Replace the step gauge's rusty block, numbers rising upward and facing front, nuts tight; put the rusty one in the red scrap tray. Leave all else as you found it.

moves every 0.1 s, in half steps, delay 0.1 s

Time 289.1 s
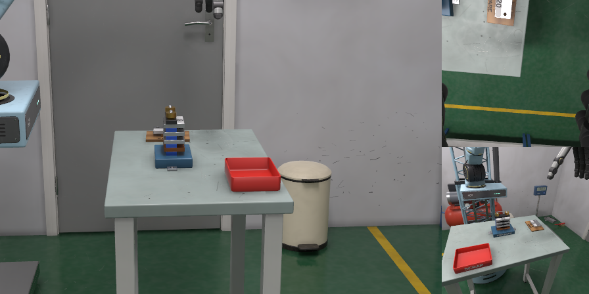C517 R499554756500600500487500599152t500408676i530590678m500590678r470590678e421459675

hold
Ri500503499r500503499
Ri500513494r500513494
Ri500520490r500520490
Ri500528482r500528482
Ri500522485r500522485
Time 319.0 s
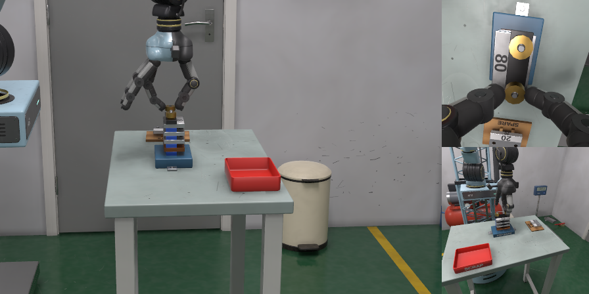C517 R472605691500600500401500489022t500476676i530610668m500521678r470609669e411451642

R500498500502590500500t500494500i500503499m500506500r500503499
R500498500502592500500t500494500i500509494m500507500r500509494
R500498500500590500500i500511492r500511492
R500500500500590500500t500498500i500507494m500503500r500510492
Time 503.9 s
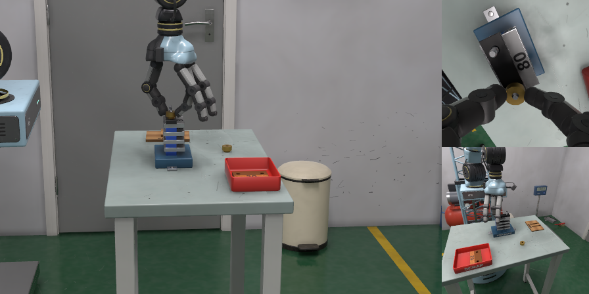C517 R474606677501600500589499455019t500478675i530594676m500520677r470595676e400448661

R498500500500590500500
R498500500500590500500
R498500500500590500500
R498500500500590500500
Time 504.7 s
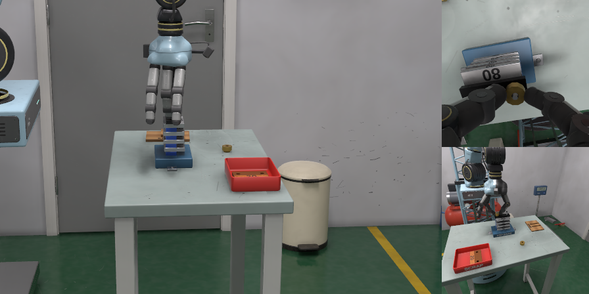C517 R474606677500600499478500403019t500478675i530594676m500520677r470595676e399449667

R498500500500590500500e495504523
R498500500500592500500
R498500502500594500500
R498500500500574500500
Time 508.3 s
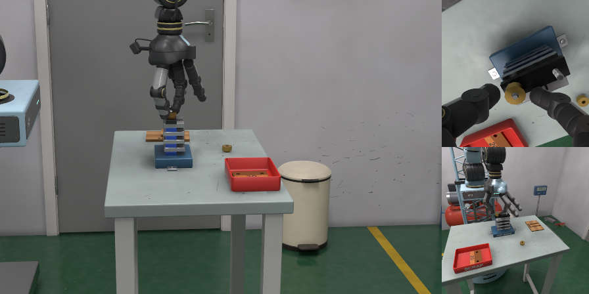C517 R473606677500600500534499594034t500470676i530624657m500527678r470616665e401448655

R500498500500412500500
R500500500500414500500r500505496
R500500500498414500500r500505496
R500500500498414500500r500505496e502500498
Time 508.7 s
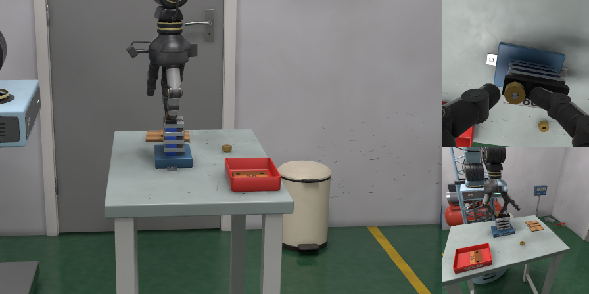C517 R473605677500600501471499596034t500470676i530624657m500527678r470619662e402448653

R500500500500414500500r500504496
R500500500500412500500r500503497
R500500498500410500500
R500500500500410500500
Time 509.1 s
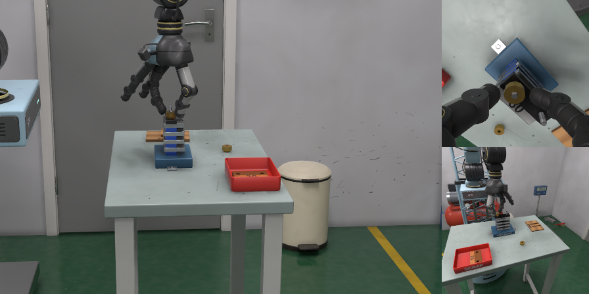C517 R473605677500600500419500559034t500470676i530624657m500527678r470624658e402448652

R500502500500410500500
R500502500500410500500
R500502500500424500500
R500500500500458500500
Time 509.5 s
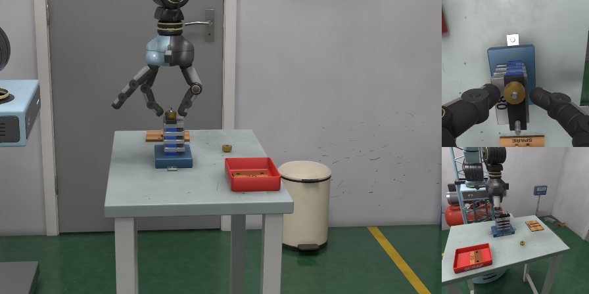C517 R473606677500600500400500497034t500470676i530624657m500527678r470625657e403448650

hold
hold
Rt500501500
R500500500500502500500t500504500m500496500
R500500500500504500500t500507500m500493500
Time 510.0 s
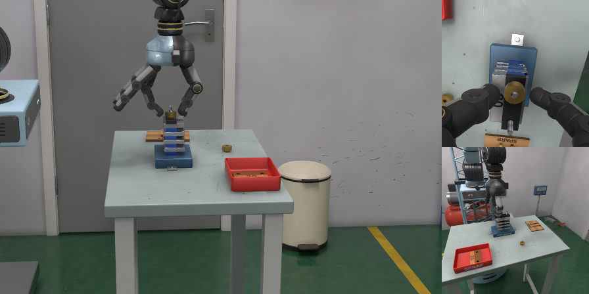C517 R473606677500600500401500486034t500470676i530624657m500527678r470625657e404448649

Rt500510500m500490500
R500500500500506500500t500502499i500499501m500497499r500499501
R500500500500510500500t500505498i500496504m500493497r500494505
R500500500500520500500t500508496i500493506m500487494r500493506
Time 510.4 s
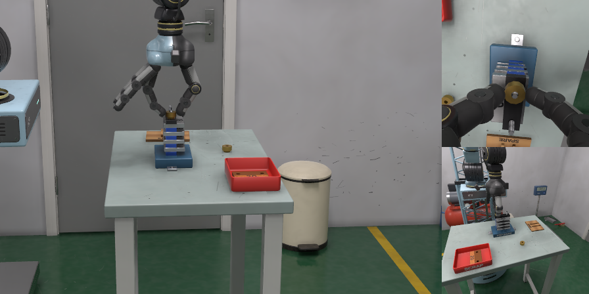C517 R473606677500600500401500489022t500476676i530624657m500521678r470624657e404448649

R500500498500532500500t500509497i500493506m500486495r500492506
R500500498500556500500t500510497i500492506r500492506
R498500500500578500500i500492506r500492506
R498500500500590500500i500492506r500492505
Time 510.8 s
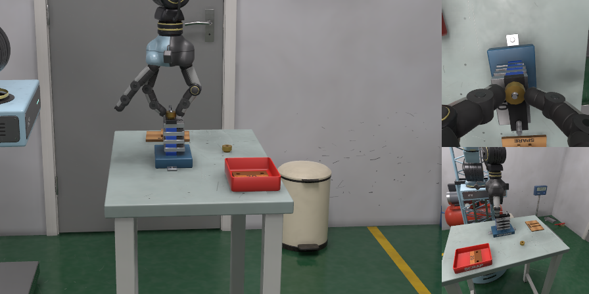C517 R473606677500600500401500514021t500476675i530617663m500520677r470616664e404448650

R498500498500590500500i500492505r500492505
R498500498500590500500i500492505r500492505
R498500498500590502500i500492505r500492505
R498500498500590502500i500492505r500492505
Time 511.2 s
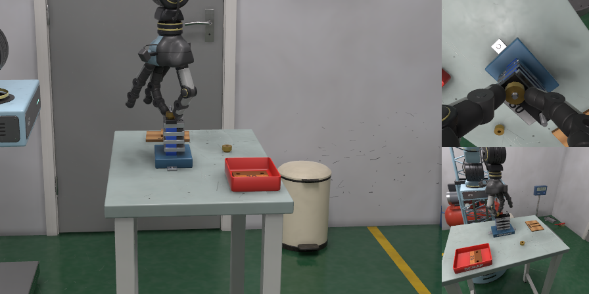C517 R473606677500600500430500571020t500477675i530607670m500520677r470607670e403448652

R498500498500590500500i500493504r500492504
R498500500500590500500
R498500500500588500500
R498500500500588500500t500508497i500498501m500486495r500497501
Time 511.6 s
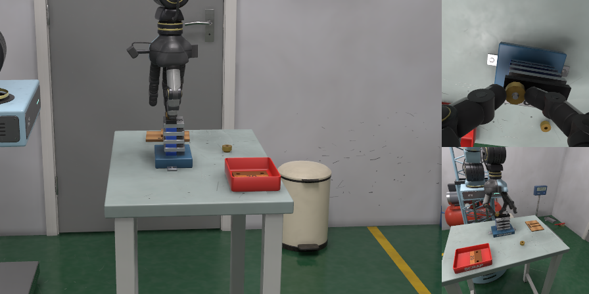C517 R473606677500600500488500599020t500477675i530599675m500521677r470597675e402448654

R496500499500588500500
R498500500500586500500
R498500500502586500500
R498500500502588500500
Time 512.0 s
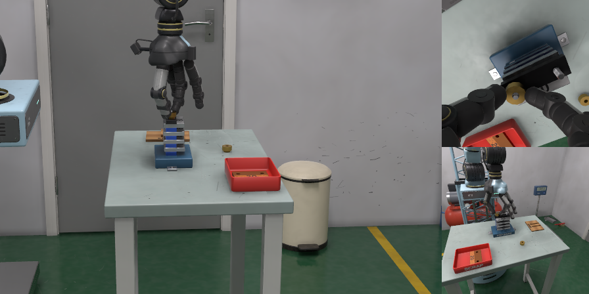C517 R473606677500600500550500587020t500477675i530598675m500521677r470595676e402448656

R498500500500588500500e492500517
R498500500500586500500
R498500500500586500500
R498500500500588500500
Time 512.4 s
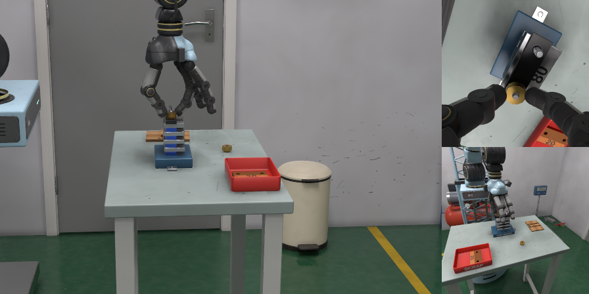C517 R473606677500600500592500540020t500478675i530598675m500521677r470595676e400448659

R498500500500588500500
R498500500500586500500
R498500500500586500500
R498500500500588500500
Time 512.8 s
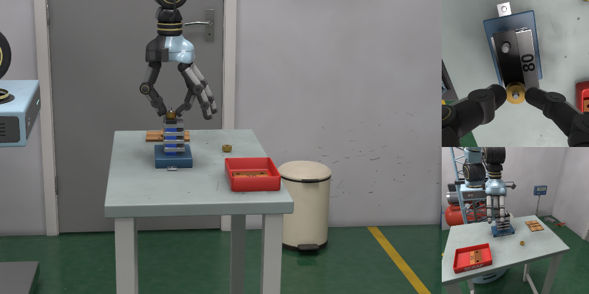C517 R473606677500600500597500477020t500478675i530598675m500521677r470595676e400448661

R498500500500590500500
R498500500500590500500
R498500500500590500500
R498500500500590500500
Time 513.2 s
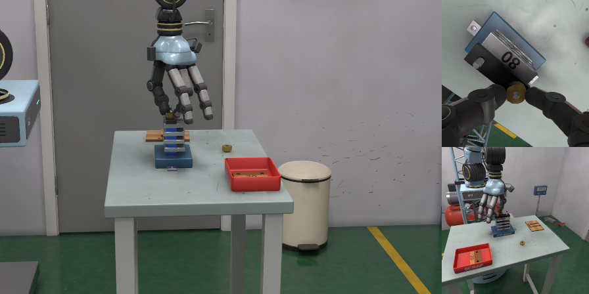C517 R473606677501600500563500423020t500477675i530598675m500521677r470595676e399448663

R500500500500590500500
R500500500500590500500
R500500500500590500500
R498500500500590500500
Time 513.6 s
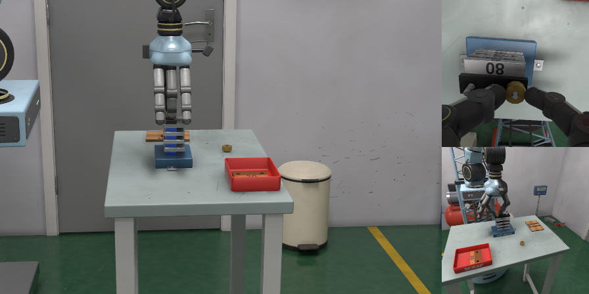C517 R473606677500600500502500400020t500477675i530598675m500521677r470595676e399449666

R498500500500590500500e494504525
R500502500500592500500
R500502500500592500500
R500500498500592500500
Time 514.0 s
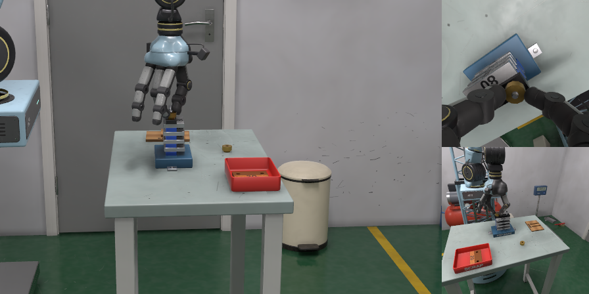C517 R473606677500600500440500420020t500477675i530598675m500521677r470595676e398449671

R498500500500572500500
R500500500500538500500
hold
hold
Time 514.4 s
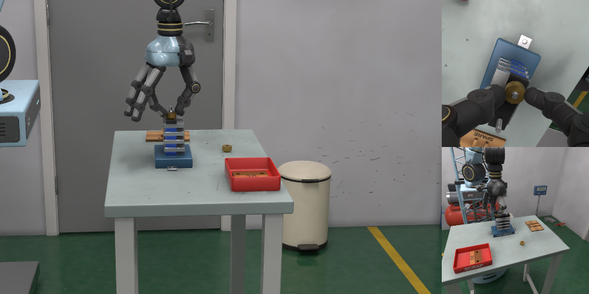C517 R473606677500600500409500459020t500477675i530598675m500520677r470595676e397450674

hold
R500500500500496500500t500504499m500493498
R500500500500492500500t500499500m500499500
R500500500500480500500m500501500
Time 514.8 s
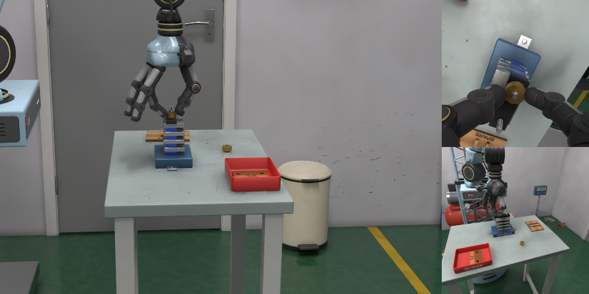C517 R473606677500600500409500458021t500477675i530598675m500521677r470595676e397450674

R500500500500464500500t500499500
R500500500500440500500t500499500m500501500
R500498498500418500500m500501500
R498498498500408500500t500497500m500503500
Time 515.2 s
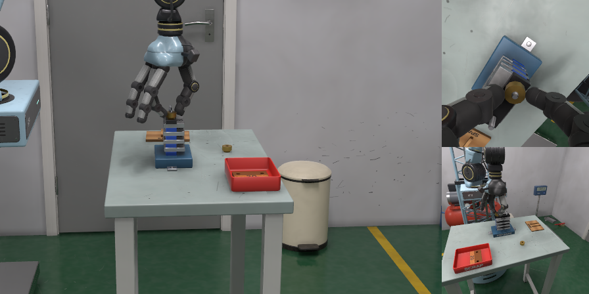C517 R473606677500600500423500436024t500475675i530598675m500522677r470595676e397450672

R498498500500408500500t500497500i500509495m500504500r500510495
R500500500500408500500t500497500i500515491r500518490
R500500500500408500500i500516490r500519489
R500500500500410500500t500498500i500515490m500502500r500518489
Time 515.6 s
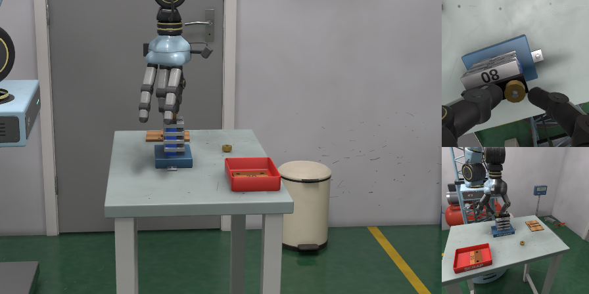C517 R473606677500600500480500402030t500472675i530604672m500525678r470602672e398449668

R500498500500410500500i500513490r500512491
R500500500500410500500r500509493
R500500500500412500500i500505495r500506495
R498500500500412500500i500505496
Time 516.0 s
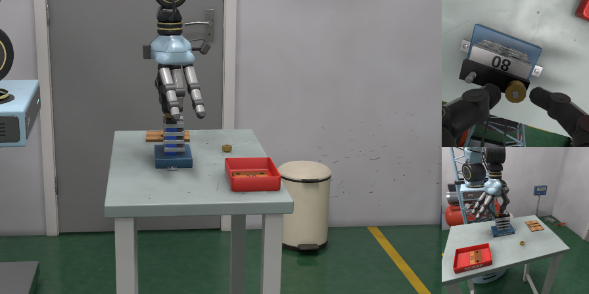C517 R473606677500600500545500411033t500471675i530620661m500527678r470620661e399449664

R498500500500412500500t500500501
R500500500500410500500r500501499
R500500500500410500500i500504496
R500500500500412500500
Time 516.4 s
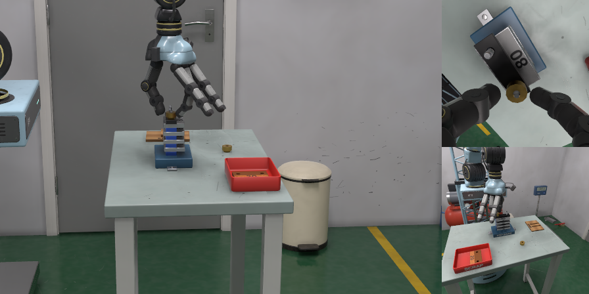C517 R473606677501600500590499457034t500470676i530622659m500527678r470624657e399448662

R500500500500412500500i500503497
R500498500500410500500i500504496
R500498500500410500500
R500500498500412500500
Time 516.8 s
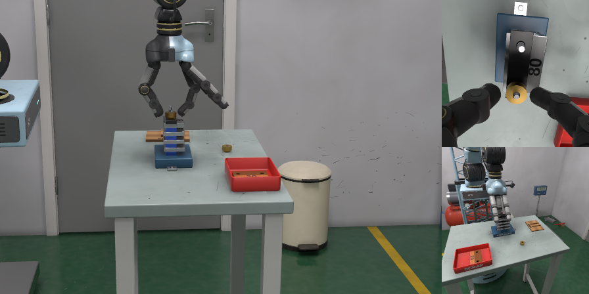C517 R473606677500600500598499521033t500471676i530622660m500527678r470625657e400448659

R500500498500412500500
R500500498500412500500
R500500500500412500500
R500500500500410500500
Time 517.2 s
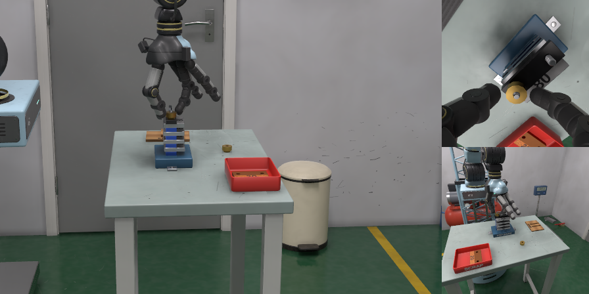C517 R473606677500600501565499576033t500471676i530622660m500527678r470625657e401448657

R500500500498410500500
R500500500498412500500
R500500500500412500500
R500500498500410502500
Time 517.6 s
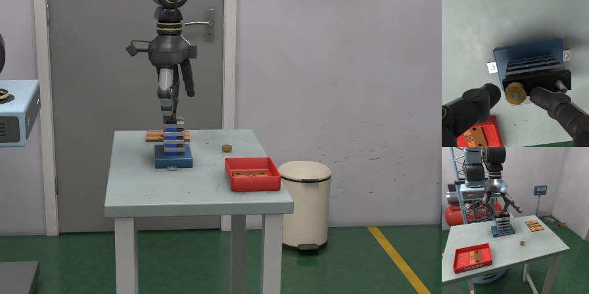C517 R473606677500600500505500600033t500471676i530622660m500527678r470625657e402448655

R500502498500410500500
R500502500500412500500
R500502500500432500500
R500500500500466500500
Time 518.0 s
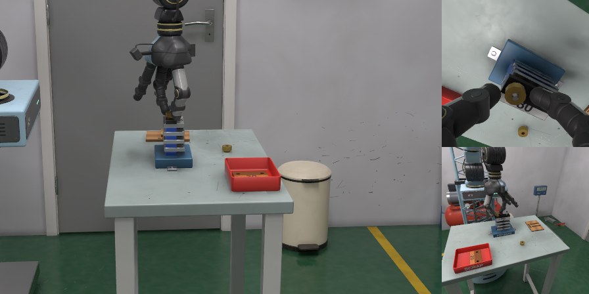C517 R473606677500600500443500582033t500471676i530622660m500527678r470625657e403448652

hold
R500500500500500500500
hold
Rt500504500i500503497m500498501
R500500502500502500500t500506500m500494501
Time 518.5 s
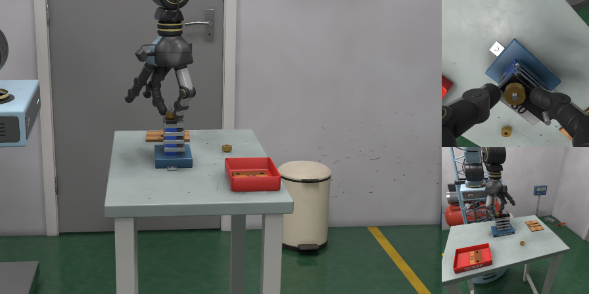C517 R473606677500600500431500572033t500471676i530622660m500527678r470625657e403448652

Rm500491501
R500500500500504500500t500506500m500494500
R500500500500506500500t500501500m500494500
R500500500500508500500t500504498m500494497r500499501
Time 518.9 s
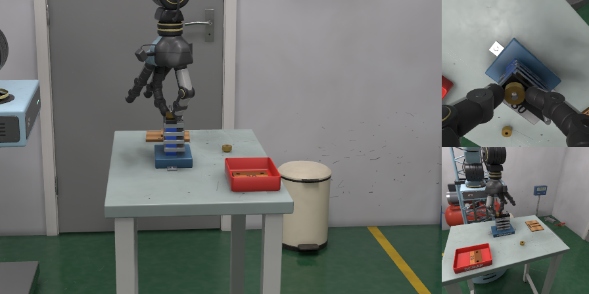C517 R473606677500600500432500574022t500476676i530621661m500521679r470625657e403448652

R500500500500514500500t500510496i500500499m500484493r500494505
R500500500500524500500t500517493i500497503m500476489r500493506
R500498500500542500500t500518493i500494505m500475488r500493506
R500498500500566500500i500494505m500475489r500492506e493500515
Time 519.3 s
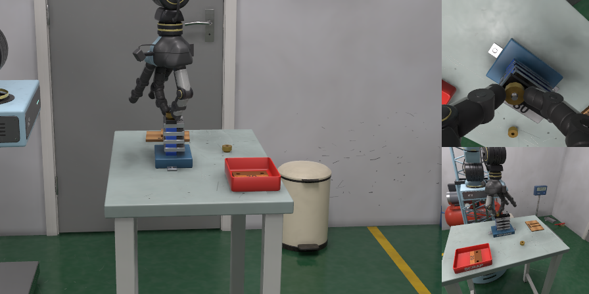C517 R473606677500600500441500581019t500477676i530618663m500519678r470621660e403448652

R500498500500584500500i500493505r500492506
R498498502500590500500i500494504r500492506
R500498500500590500500i500496503r500492505
R500498500500588500500i500495503r500492505
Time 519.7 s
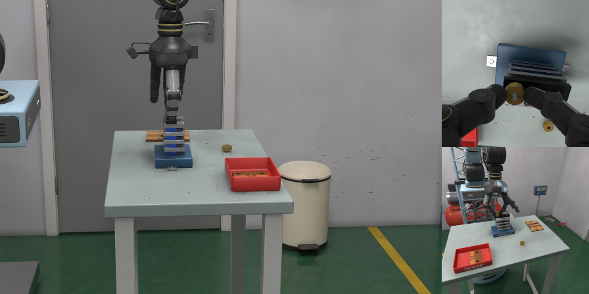C517 R473606677500600500492500600018t500478675i530610669m500519678r470612667e402448655

R498498500500588500500r500493504
R498498500500590500500i500498501r500492504
R500498500500590500500i500497501
R500498500500582500500i500496502r500494503
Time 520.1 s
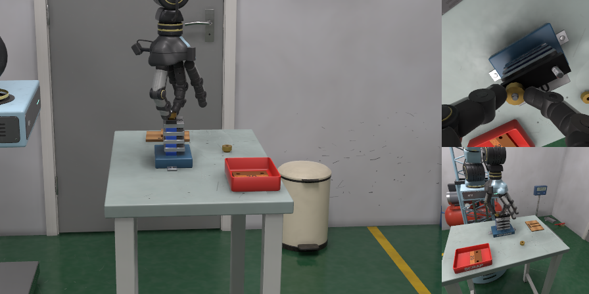C517 R473606677500600500555500584018t500478675i530606671m500519678r470603672e401448657

R500498500500574500500r500494503
R498498500500568498500i500495503
R498498500500566498500
R500498500500566500500
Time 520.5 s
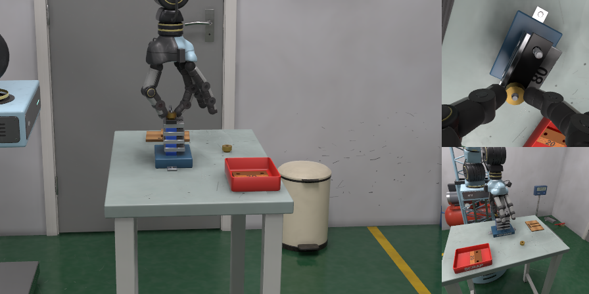C517 R473606677500600500591500542018t500478675i530602673m500519678r470596676e401448659

R500498500502566500500
R500498500500566500500
R500498500500566500500
R500498500500566500500
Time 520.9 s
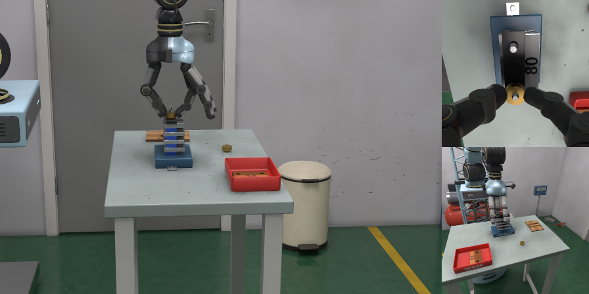C517 R474606677501600500600500494018t500478675i530599675m500519678r470595676e400449660

R498498500500566500500
R500498500500566500500
R500498500500568500500
R498498500500568500500
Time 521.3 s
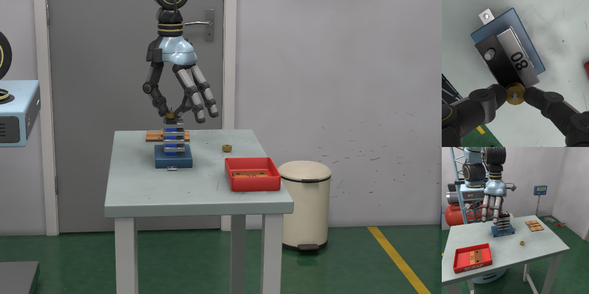C517 R474606677500600500586500448018t500478675i530599675m500519678r470595676e400449662

R498498500500566500500e495500515
R500498500500566500500
R498498500500568500500
R498498500500568500500
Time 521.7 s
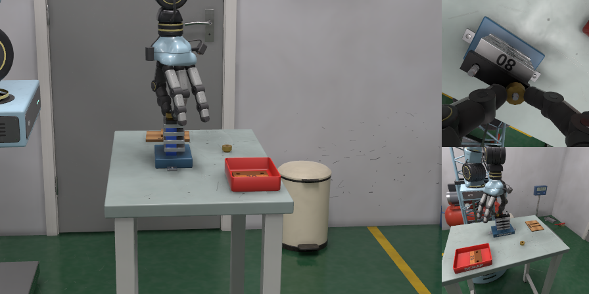C517 R474606677500600500551500414018t500478675i530599675m500520678r470595676e399449665

R498498500500566500500
R500498500500554500500
R500498500500538500500
R500500500500488500500
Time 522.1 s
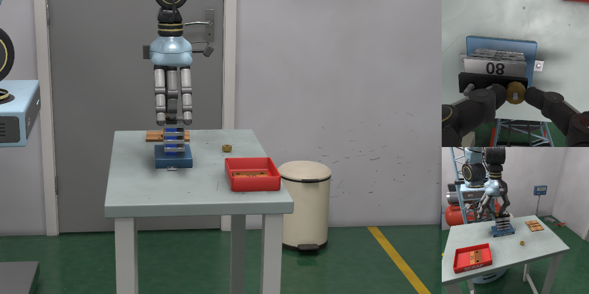C517 R474606677500600500509500400018t500478675i530599675m500520678r470595676e399449667

hold
hold
hold
hold
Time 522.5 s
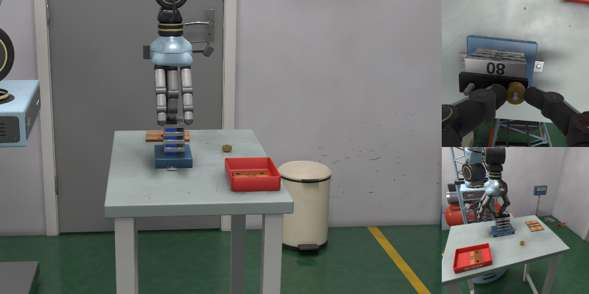C517 R474606677500600500514500401018t500478675i530599675m500520678r470595676e399449667

Rt500509497m500483494
Rt500502499m500497499
Rt500499500m500501500
hold
Rt500499500
Rt500499500m500501500
Rt500496500m500503500
Rt500496500m500504500
Rm500503500
Rt500499500i500512493r500513493
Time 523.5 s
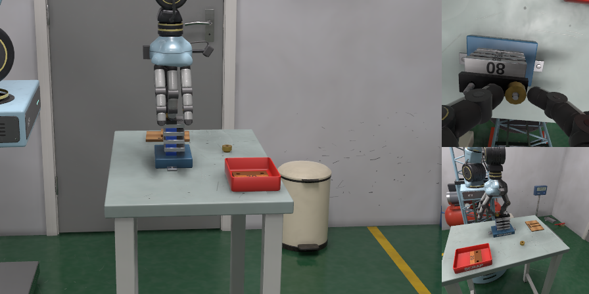C517 R474606677500600500514500401028t500474675i530599675m500525679r470595676e399449667

Ri500515491r500519490
Ri500515490r500519489
R500490500i500512491r500515490
R500470500t500499500i500510492r500511491
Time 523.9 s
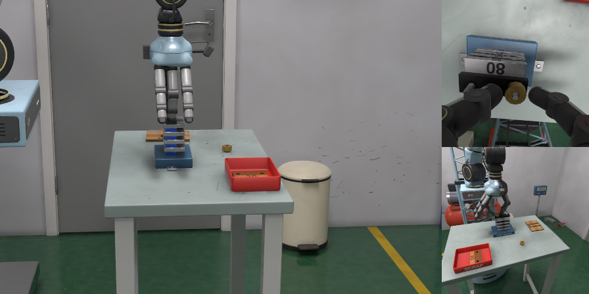C517 R474606677500600500514500401030t500473675i530613667m500526679r470613666e399449667

R503458503500490500500i500510492r500511491
R512464511500468500500i500507494
R524482522500444500500
R536504532500430500500
